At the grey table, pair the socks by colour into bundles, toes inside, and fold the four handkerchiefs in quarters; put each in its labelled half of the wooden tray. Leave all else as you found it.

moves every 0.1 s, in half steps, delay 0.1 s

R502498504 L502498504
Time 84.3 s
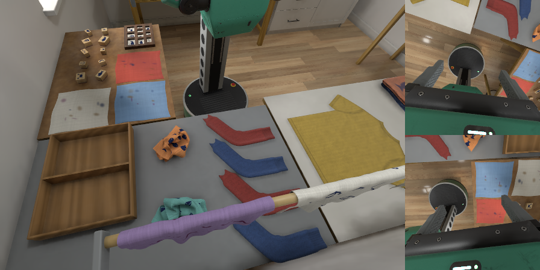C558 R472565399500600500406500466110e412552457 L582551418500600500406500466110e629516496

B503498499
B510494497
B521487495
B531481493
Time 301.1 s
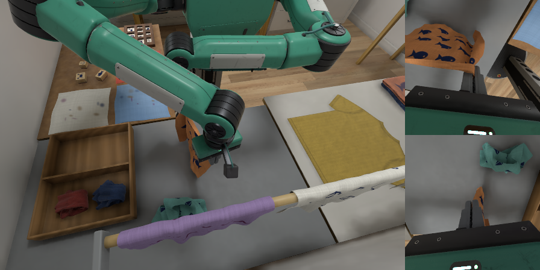C558 R515627305500600501408500461002e434543345 L495627351507600503462500593002e582573364

R532524503 L537526506
R535524502500504500500 L540524506
R535524502 L540522506501500503500
R535522502499502502500 L540522506
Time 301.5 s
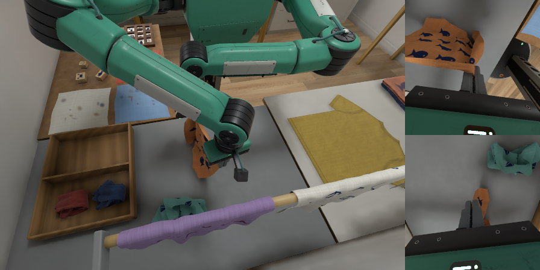C558 R522633306500600501407500463002e440546342 L503633352506600502463500593002e590576364

R535522502497504501500e541512487 L540524506499500502500
R535522502498504499500e540510488 L540522506
R535522502 L539522507499502502500
R535524502500502500500 L539524507
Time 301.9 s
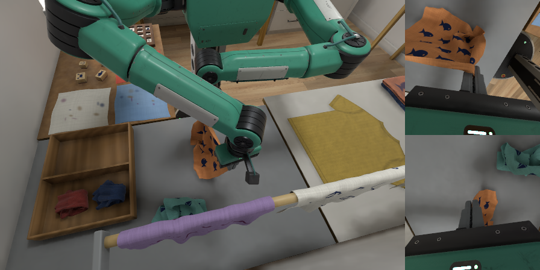C558 R529638306500600500406500465002e448548339 L511638353504600502462500593002e600579365

R535524502500504500500 L540524506499500502500
R535522502498504499500 L540522506
R534524504 L539524507501498503500
R535524505500502500500 L537524506498498503500
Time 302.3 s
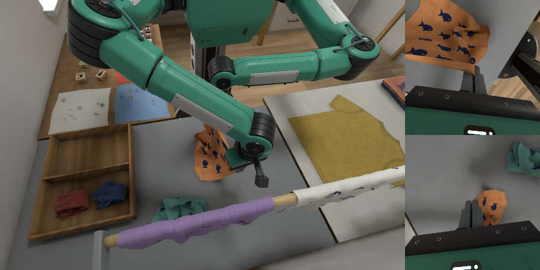C558 R537644306500600501405500468002e455552338 L521644354503600502463499593002e609582367

R534524504 L539524507
R534524504497502501500 L539524507499500502500
R534524504497504501500 L537524506501498503500
R535524505 L539524507
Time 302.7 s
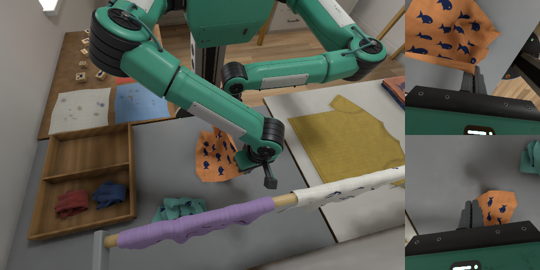C558 R544650307499600500405499469002e463556336 L529650355501600501462500592002e618586370

R535522505500502500500 L539524507499498502500
R535520505498502499500 L539522507
R535522505498504499500 L538522509500498500500
R535522505e540518501 L539522507
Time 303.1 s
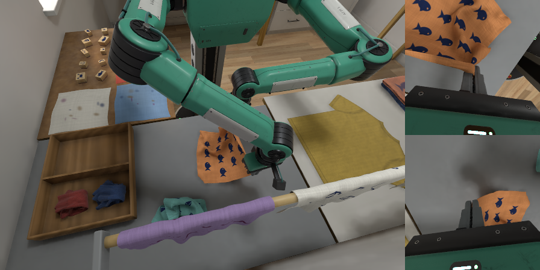C558 R552656308499600500404500471002e471560336 L538655356499600501460499592002e627588374

R535520505500502500500 L540520508498498499500
R536520508500502500500 L540518508500496500500
R536520508498502499500 L539520510
R535518505498502499500 L539520510500498500500
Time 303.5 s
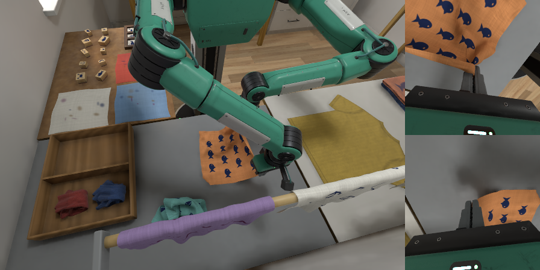C558 R559660309499600501404499473002e479564336 L546660358499600500458499591002e634590378

R537518506500502500500 L540518508498496499500
R537516506500504500500 L542518509
R536516508 L542518509500498500500
R536518508498502499500 L540516508500496500500
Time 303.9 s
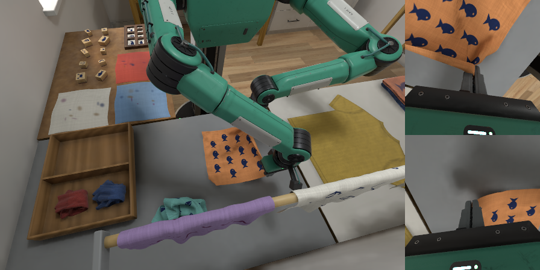C558 R569665311499600501403499475002e488569337 L556665360499600500456500590002e642592383

R537516506 L542516509501496498500
R534514507498502499500 L538516509501496498500
R521508505 L522508508
hold
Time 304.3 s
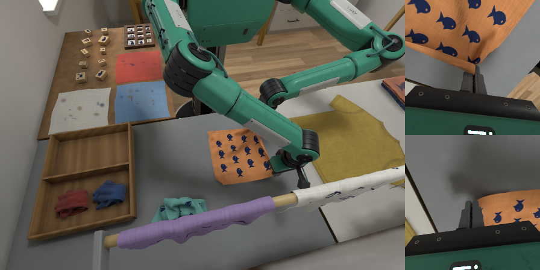C558 R576669312500600500403500476002e496573340 L564668361500600501454499589002e649593389

hold
L497498501
R499498502
hold
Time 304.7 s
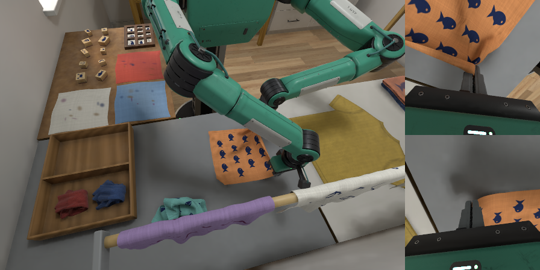C558 R577669312500600500403500476002e496574340 L565669362500600501453499588002e650593389

R496492502500502500500 L498494503
R485478504501504496500 L492478504502500494500
R477464506501504491500 L487466508505500489500
R472462505501506491500 L483464508506500487500
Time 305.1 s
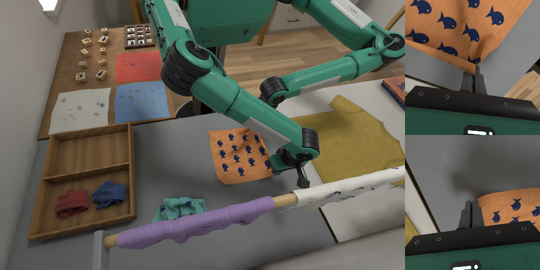C558 R575666313502600500402502478002e494572339 L564666362503600502453499588002e649592388

R471468504503506492500e461474493 L481466506506500487500
R471474504503504492500e456480494 L482472505507500486500
R471478504502504489500e451488493 L479478502507500486500
R466480503502504489500e448492494 L473482504507500486500
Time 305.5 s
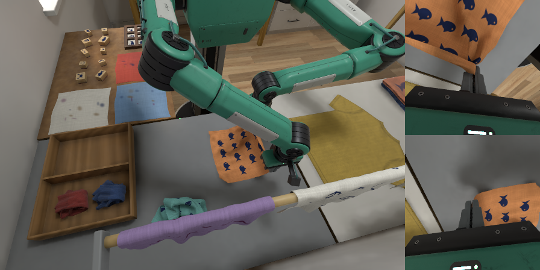C558 R570660313507600502402508481002e484566337 L561660363511599507453499588002e642587382

R462482503502504489500 L469482503506500485500
R460484502501506488500 L467484502507500483500
R458488501501504488500 L466488501509500484500
R458490501501502488500 L464490499509500484500
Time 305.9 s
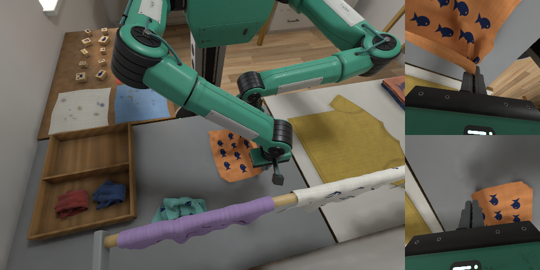C558 R561656313517598502403517486002e471563335 L554656363524596513453500588002e630585375

R460494502502504489500 L466492501506500485500
R463498501502504489500 L466498501507502486500e435486477
R463502501502502487500 L466502501507500486500e428476477
R460506502502500487500 L466506501506500485500e432488482
